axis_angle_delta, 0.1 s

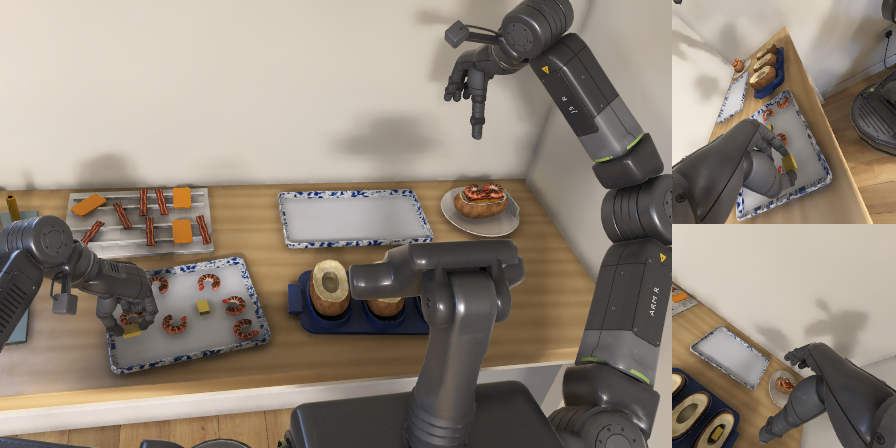R 560 -201 1227, 0 0 -100, 100 0 0, 96, tips 15 -12 123, 21 106 124, 4 106 125, -13 107 122, -28 104 102. L 436 337 916, 1 0 -100, -23 97 0, 11, tips 15 -29 124, 15 -66 125, 6 -44 67, -9 -40 59, -21 -40 54. Base. Camera -291 246 1732, 74 -23 -63, -20 -97 11

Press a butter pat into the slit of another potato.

right position: 0.0 0.0 0.0; rotation: 0.97 -0.19 -0.13 0.1
left position: 0.0 0.0 0.2; rotation: 0.00 1.00 -0.05 0.5; gripper: 0.0; thumb: 0.1 -0.7 -0.2; index: 0.1 0.5 -0.1; middle: 0.0 0.0 -0.3; ring: -0.1 -0.1 -0.1; little: 0.0 0.0 0.0
base: 0.0 0.0 0.0
